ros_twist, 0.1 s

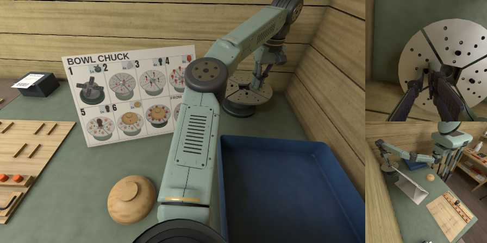R 801 -323 974, -1 0 -100, -9 100 0, 8. Base. Head -2 45. Camera 237 -3 1331, 71 -2 -71, -3 -100 0

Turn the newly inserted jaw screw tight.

twist: {linear: {x: 0.000, y: 0.000, z: 0.000}, angular: {x: 0.00, y: 0.00, z: 0.00}}
gripper: {position: 0.018}
cmd_vel: {linear: {x: 0.000, y: 0.000}, angular: {z: 0.00}}
head: {pan: 0.00, tilt: 0.00}
